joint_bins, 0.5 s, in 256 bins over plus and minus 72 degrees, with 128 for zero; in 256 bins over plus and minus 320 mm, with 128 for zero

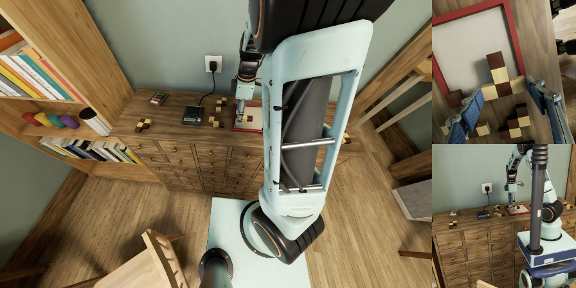R joints -38 22 -34 108 15 55 88, 469 83 66, -1 0 -100, -100 1 1, 76. Torso joints 425. Base. Head 6 57. Camera -10 142 547, 54 5 -84, 10 -100 0

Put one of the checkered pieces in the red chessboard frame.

128 128 128 129 128 126 128 123 128 128 128 128 128 128
